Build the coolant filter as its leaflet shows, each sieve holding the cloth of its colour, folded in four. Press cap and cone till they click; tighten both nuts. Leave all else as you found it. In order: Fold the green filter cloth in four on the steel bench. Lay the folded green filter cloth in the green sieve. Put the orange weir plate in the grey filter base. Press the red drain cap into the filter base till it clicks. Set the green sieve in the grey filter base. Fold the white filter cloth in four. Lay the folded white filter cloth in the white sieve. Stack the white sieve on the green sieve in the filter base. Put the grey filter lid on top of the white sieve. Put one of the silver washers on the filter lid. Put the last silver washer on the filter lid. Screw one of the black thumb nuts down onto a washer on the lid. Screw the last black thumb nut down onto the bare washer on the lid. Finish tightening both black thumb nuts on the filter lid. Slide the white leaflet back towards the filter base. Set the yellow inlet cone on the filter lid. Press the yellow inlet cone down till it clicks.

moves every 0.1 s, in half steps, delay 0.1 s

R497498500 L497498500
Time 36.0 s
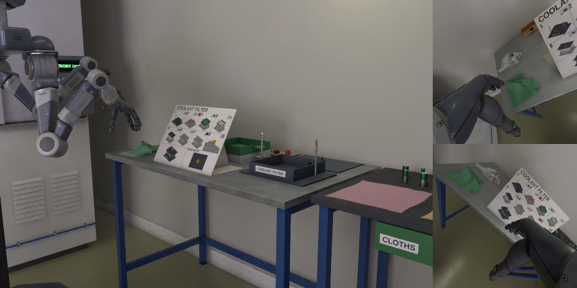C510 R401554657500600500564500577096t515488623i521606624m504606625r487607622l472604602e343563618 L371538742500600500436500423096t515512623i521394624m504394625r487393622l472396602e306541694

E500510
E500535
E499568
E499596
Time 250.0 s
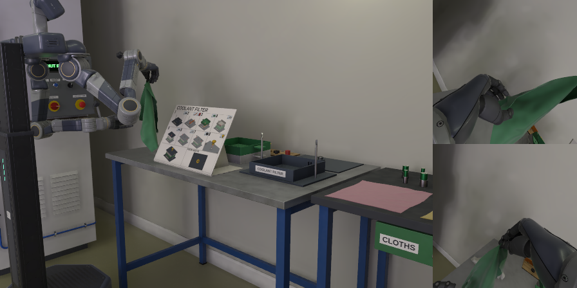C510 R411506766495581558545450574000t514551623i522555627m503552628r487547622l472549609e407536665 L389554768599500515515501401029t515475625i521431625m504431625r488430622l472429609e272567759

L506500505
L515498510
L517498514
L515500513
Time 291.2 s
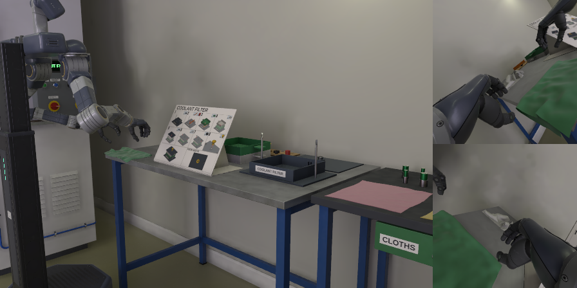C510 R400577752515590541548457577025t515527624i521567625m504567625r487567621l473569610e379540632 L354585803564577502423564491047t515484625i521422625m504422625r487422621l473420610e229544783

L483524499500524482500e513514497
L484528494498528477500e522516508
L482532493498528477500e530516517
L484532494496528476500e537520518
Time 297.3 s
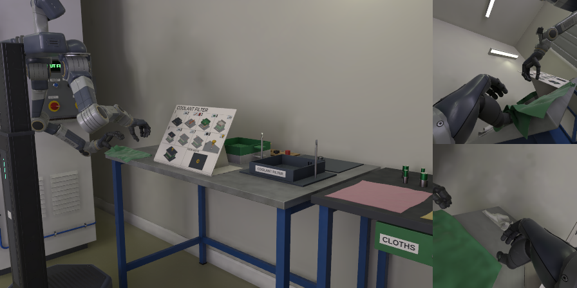C510 R400577752515590541548457577025t515527624i521567625m504567625r487567621l473569610e379540632 L363592792589529465473596511039t515480625i521425625m504426625r487425621l473422610e259559785

L498504499t500495500i500504500m500505500r500505500l500503500
L498504499t500495500i500504500m500505500r500505500l500503500
L498506499i500504500m500505500r500505500l500503500
L498506499t500495500i500504500m500505500r500505500l500503500
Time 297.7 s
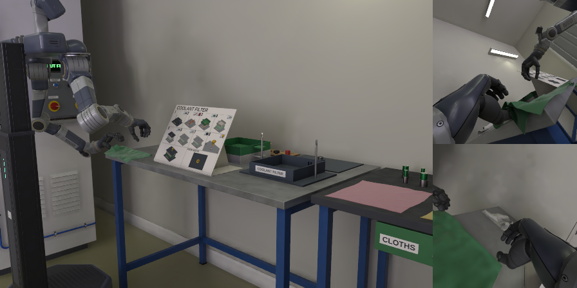C510 R400577752515590541548457577025t515527624i521567625m504567625r487567621l473569610e379540632 L363593792589529465473596511029t515474625i521430625m504432625r487431621l473425610e260559785

L498504499t500495500i500504500m500505500r500505500l500504500
L498504499t500495500i500504500m500505500r500505500
L498506499t500495500i500504500m500505500r500505500l500504500
L498506499t500495500i500504500m500505500r500505500l500505500
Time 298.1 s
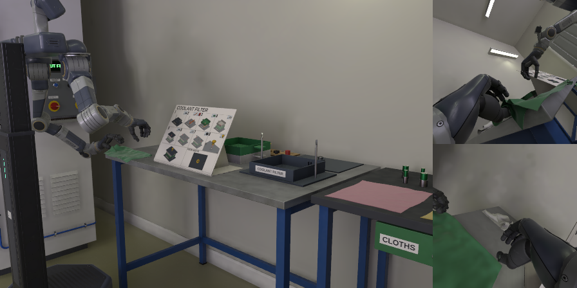C510 R400577752515590541548457577025t515527624i521567625m504567625r487567621l473569610e379540632 L363594792589529465473596511019t515469625i521434625m504437625r487436621l473429610e260559786

L497504500t500495500i500504500m500505500r500505500l500505500
L496504499t500495500i500504500m500505500r500505500l500506500
L497504497t500495500i500504500m500505500r500505500l500506500
L498506499t500495500i500504500m500505500r500505500l500506500
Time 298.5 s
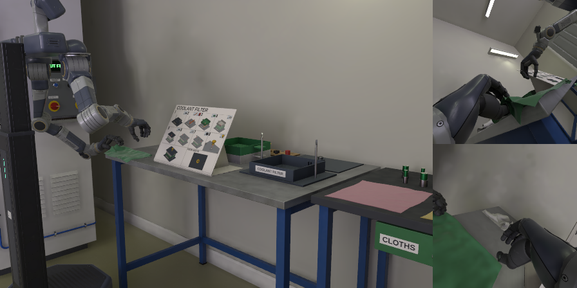C510 R400577752515590541548457577025t515527624i521567625m504567625r487567621l473569610e379540632 L363596792589529465473596511008t515464625i521439625m504443625r487443622l473435610e261560786

Lt500495500i500504500m500505500r500505500l500506500
L498504499t500494500i500504500m500505500r500505500l500506500
Lt500494500i500505500m500505500r500505500l500506500
L498500499t500494499i500505500m500506499r500505500l500506499
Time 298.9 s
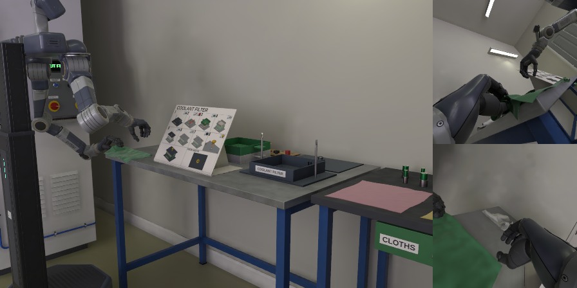C510 R400577752515590541548457577025t515527624i521567625m504567625r487567621l473569610e379540632 L363597792589529465473596511000t515459625i521443626m504447626r487449622l472443610e262560786

Lt500494499i500506500l500506499
Lt499497498i500507499l500505500
Li500508498
L498500499t500484495i499508497m500505497
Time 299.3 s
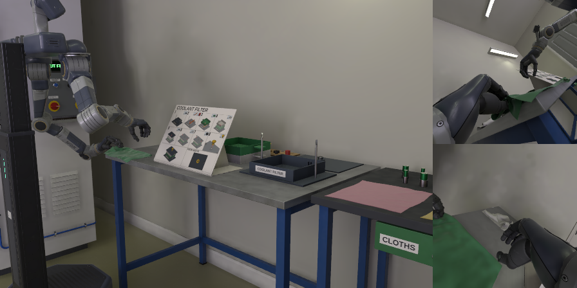C510 R400577752515590541548457577025t515527624i521567625m504567625r487567621l473569610e379540632 L363597792589529465473596511000t516461626i521446627m504450627r487453622l472450609e262560786

Lt503466487i498515493m501509495
Lt505451474i498523488m501513492
Lt507449470i498528486m501515492
Lm501516491
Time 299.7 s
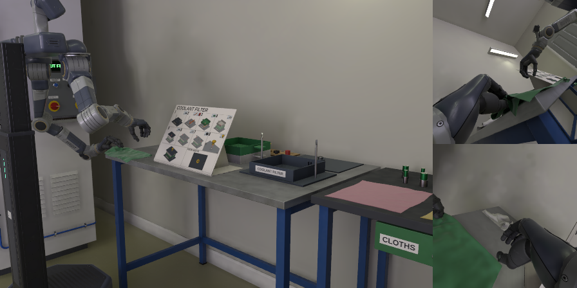C510 R400577752515590541548457577025t515527624i521567625m504567625r487567621l473569610e379540632 L363597792589529465473596511000t515457626i520445627m505449627r487453622l472451610e262560786

hold
hold
hold
hold
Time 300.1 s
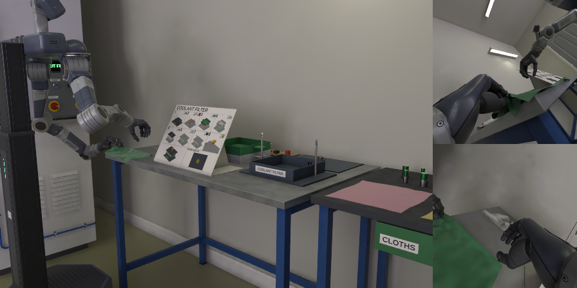C510 R400577752515590541548457577025t515527624i521567625m504567625r487567621l473569610e379540632 L363597792589529465473596511000t517455625i522443627m503452626r487453622l472451610e262560786

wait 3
Le503508484
Le507512472
Le509512471
Le509510474
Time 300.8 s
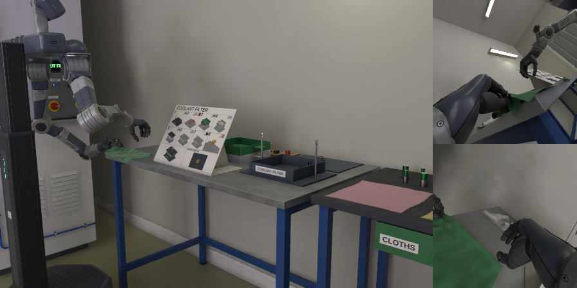C510 R400577752515590541548457577025t515527624i521567625m504567625r487567621l473569610e379540632 L363597792589529465473596511000t517455625i522443627m503452626r487453622l472451610e263561783

R501492498 L500492497
R503482500 L503484497
R503476500 L504480498
R501474498 L503480497
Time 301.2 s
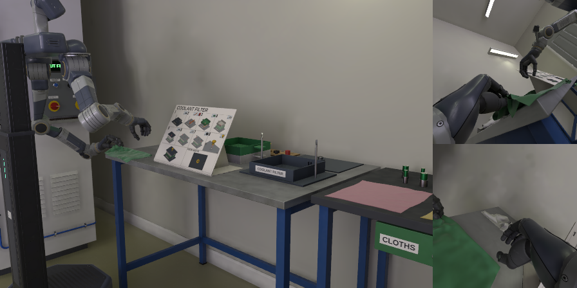C510 R401574752515590541548458577025t515527624i521567625m504567625r487567621l473569610e381539632 L364594792589529465473596511000t517455625i522443627m503452626r487453622l472451610e263563778

R501474498 L503480497
R504474498 L505478497
R508466496501500498500 L508470494505500504500
R514456493503500497500 L512456492512500510500
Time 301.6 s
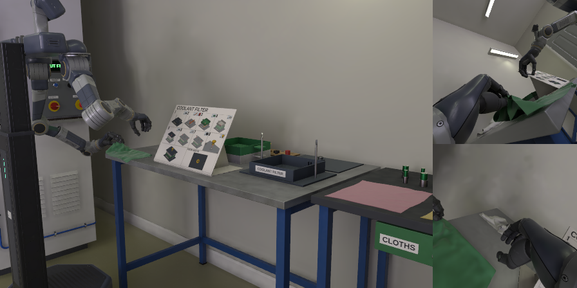C510 R402569752515590541548457577025t515527624i521567625m504567625r487567621l473569610e384537632 L365591791589530465472595511000t517455625i522443627m503452626r487453622l472451610e262563777

R515450492504500495500 L516448490515500513500
R518448491505502494500 L516448490514500514500e475494495
R518448491504502495500 L516448490514500514500
R516450493504500495500 L518448491515500513500
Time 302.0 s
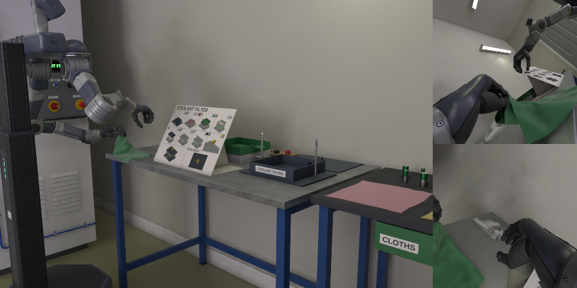C510 R406558750518588543547454575025t515527624i521567625m504567625r487567621l473569610e388531630 L369580789585543469463590522000t517454625i522443627m503452626r487453622l472451610e256562774

R518450494504500495500 L518450491515500513500
R519448493504502495500 L516448490514500514500
R518446491505502494500 L518444491514500514500
R520446491506502492500 L522442492515500513500
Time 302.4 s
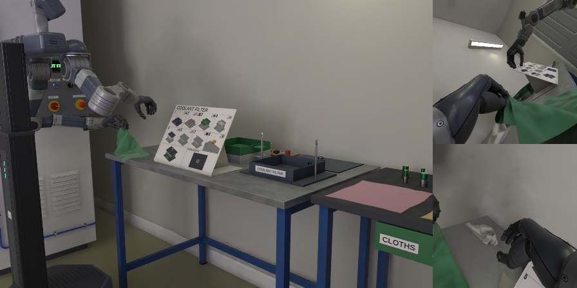C510 R412545749522586546545449573025t515527624i521567625m504567625r487567621l473569610e392521627 L373568787578557475452581533000t517454625i522443627m503452626r487453622l472451610e251557785

R522444492506502492500 L523440491517498514500e501464571
R522444492506502492500e512456489 L525440489517498514500
R522444492506502492500e510456490 L525440492517500514500
R523444491506502492500 L525440492517500514500
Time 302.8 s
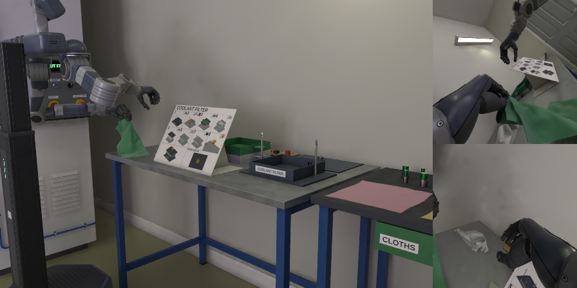C510 R416534747527583549544444571025t515527624i521567625m504567625r487567621l473569610e394515625 L378557786572567482444572541000t517454625i522443627m503452626r487453622l472451610e251549798

R523442491506502492500 L525440492517498514500
R522444492506502492500 L525440489514498514500
R521452494507502495500 L519444493513500513500
R518460494507500495500 L516448500511500509500m502513492
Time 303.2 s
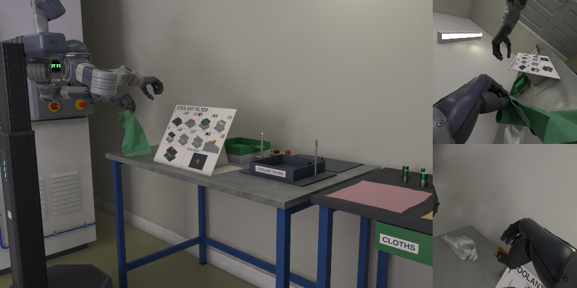C510 R422521746532579552542439567025t515527624i521567625m504567625r487567621l473569610e394504623 L384543785563577492436558550000t517453625i522443627m503452626r487453622l472451610e263515827

R516464493507500495500 L513452503509500508500
R515466494505500497500 L513454503509500508500
R514466496505500497500 L513452503511500509500
R515466497505500497500 L513452503511500509500e530410501
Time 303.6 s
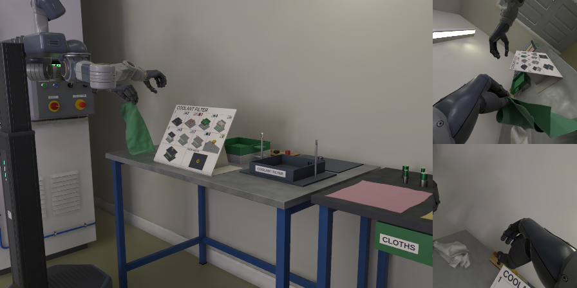C510 R426513745534576556540435564025t515527624i521567625m504567625r487567621l473569610e394499621 L388533786558582498432549554000t517453625i523443627m504451626r487453622l472451610e271490832

R517466496505500497500 L513454503511500509500e527432496
R514466496505500497500 L512454505509498508500
R511472496 L501460508506500505500
R508478496503500497500 L490468512
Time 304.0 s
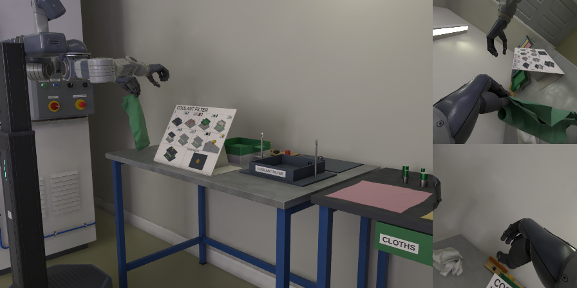C510 R430507745535573558538432562025t515527624i521567625m504567625r487567621l473569610e393495620 L390524787553585503429542557000t517453625i523443627m505451626r487453622l472451610e275478831

R507480498 L483472517
R507480498503500500500 L482474519
R507482498503500500500 L482474516
R507482495e499484502 L483474517
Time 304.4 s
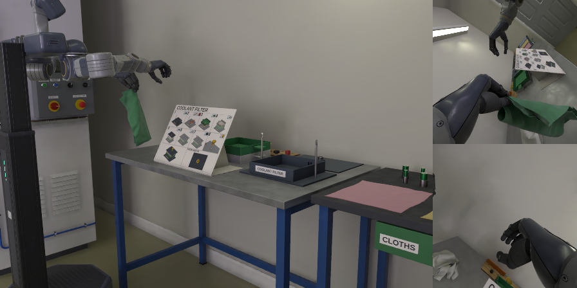C510 R432503744536572559538431561025t515527624i521567625m504567625r487567621l473569610e393490620 L387519791553585503429541557000t517453625i523443627m505451626r487453622l472451610e271480831

R507482495501500498500e499480502 L484474516
R508484496503500497500e499480502 L484474516
R504488498e500490500 L487482510
Re502498501
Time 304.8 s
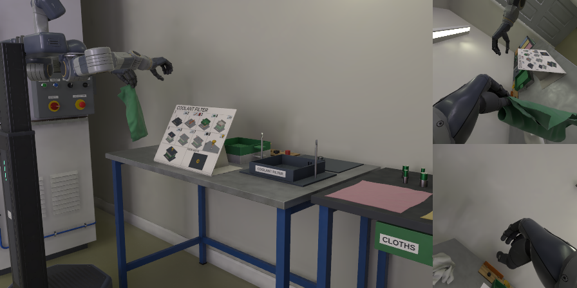C510 R434500744537571560537429560025t515527624i521567625m504567625r487567621l473569610e392486620 L384513794553585503429542557000t517453625i523443627m505451626r487453622l472451610e266481831

hold
hold
hold
hold
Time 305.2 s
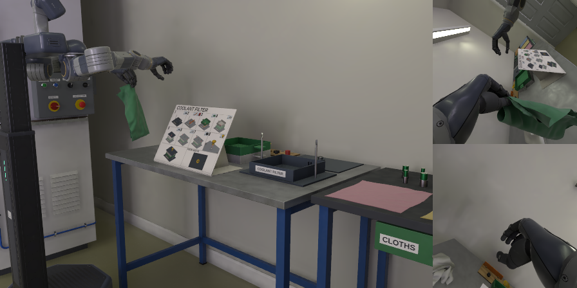C510 R435499744537571560537429560025t515527624i521567625m504567625r487567621l473569610e392485620 L384513794553585503429542557000t517453625i523443627m505451626r487453622l472451610e265481831

hold
hold
hold
hold
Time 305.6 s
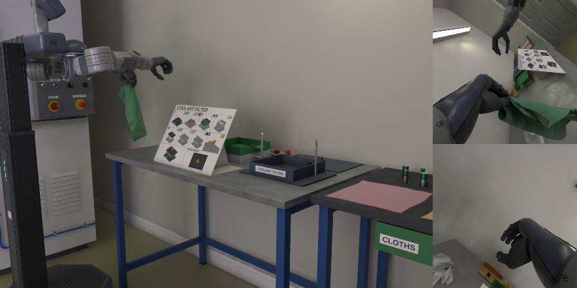C510 R434499744537571560537429560025t515527624i521567625m504567625r487567621l473569610e392486620 L384513794553585503429542557000t517453625i523443627m505451626r487453622l472451610e265481831

hold
hold
L497498500
hold
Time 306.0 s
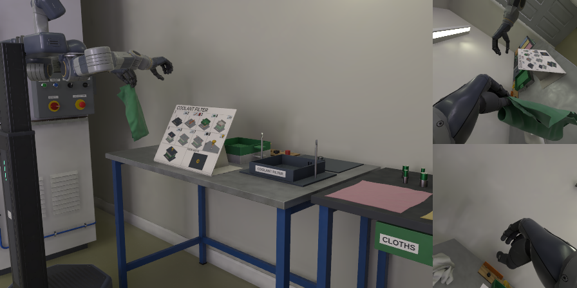C510 R434499744537571560537429560025t515527624i521567625m504567625r487567621l473569610e392486620 L384513794553585503429542557000t517453625i523443627m505451626r487453622l472451610e265481831

hold
hold
hold
hold
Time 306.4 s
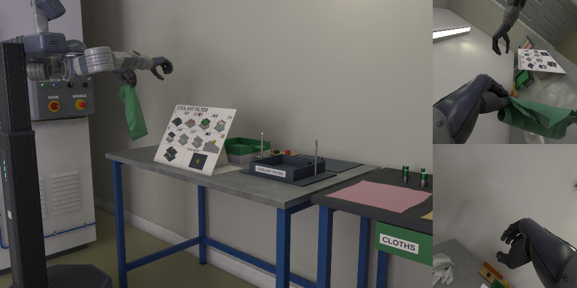C510 R434499744537571560537429560025t515527624i521567625m504567625r487567621l473569610e392486620 L384513794553585503429542557000t517453625i523443627m505451626r487453622l472451610e265481831

hold
hold
hold
hold
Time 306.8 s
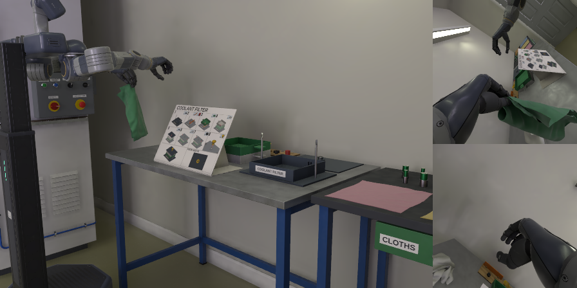C510 R434499744537571560537429560025t515527624i521567625m504567625r487567621l473569610e392486620 L384513794553585503429542557000t517453625i523443627m505451626r487453622l472451610e265481831

hold
hold
hold
hold
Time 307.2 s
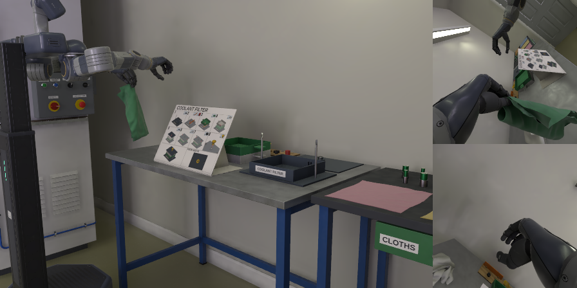C510 R434499744537571560537429560025t515527624i521567625m504567625r487567621l473569610e392486620 L384513794553585503429542557000t517453625i523443627m505451626r487453622l472451610e265481831

hold
hold
hold
hold
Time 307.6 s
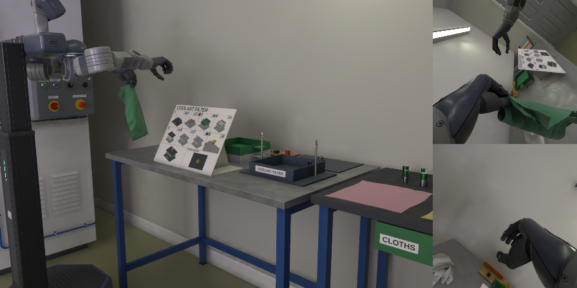C510 R434499744537571560537429560025t515527624i521567625m504567625r487567621l473569610e392486620 L384513794553585503429542557000t517453625i523443627m505451626r487453622l472451610e265481831

hold
hold
Le504508501
Le505526504
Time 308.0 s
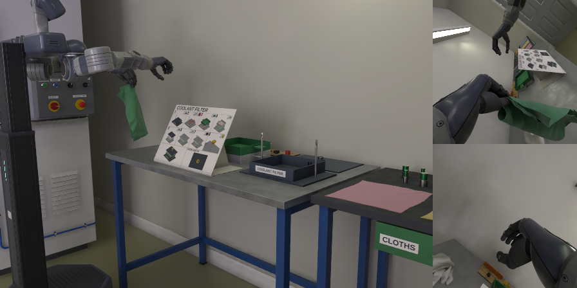C510 R434499744537571560537429560025t515527624i521567625m504567625r487567621l473569610e392486620 L384513794553585503429541557000t517453625i523443627m505451626r487453622l472451610e265481831

Le507534504
Le506526502
hold
hold
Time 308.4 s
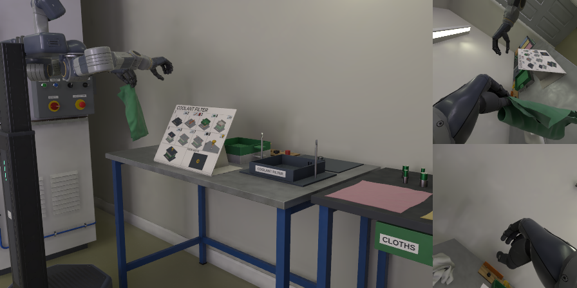C510 R434499744537571560537429560025t515527624i521567625m504567625r487567621l473569610e392486620 L384513794553585503429542557000t517453625i523443627m505451626r487453622l472451610e266487831

hold
B501498500
B503490500
B507478500
B511466499
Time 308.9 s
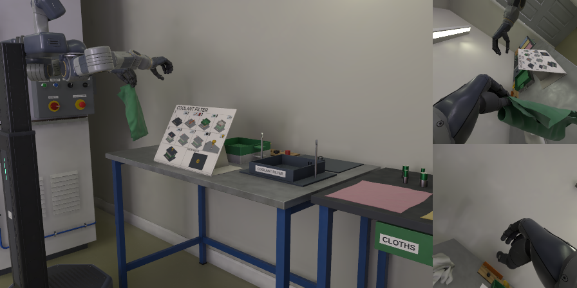C510 R435499743537571560537429560025t515527624i521567625m504567625r487567621l473569610e393486619 L385513794553585503430542557000t517453625i523443627m505451626r487453622l472451610e267487830

B514456499
B516449499
B517444499
B518443499
